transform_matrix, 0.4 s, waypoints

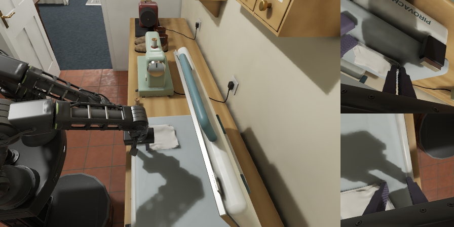R 548 -50 115, 1 25 -97, -100 0 -1, 42. L 569 64 127, 78 2 -63, -20 96 -21, 7. Camera 572 -557 831, 13 70 -71, 99 -13 5
right matrix: 0.003 -1.000 0.008 0.548 -0.967 -0.001 0.253 -0.050 -0.253 -0.008 -0.967 0.115; gripper: 0.042
left matrix: -0.599 -0.196 0.776 0.569 -0.284 0.958 0.023 0.064 -0.749 -0.207 -0.630 0.127; gripper: 0.007

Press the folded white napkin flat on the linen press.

right matrix: -0.001 -1.000 0.001 0.546 -0.968 0.001 0.251 -0.052 -0.251 -0.001 -0.968 0.119
left matrix: -0.599 -0.196 0.776 0.570 -0.285 0.958 0.023 0.064 -0.748 -0.207 -0.630 0.127
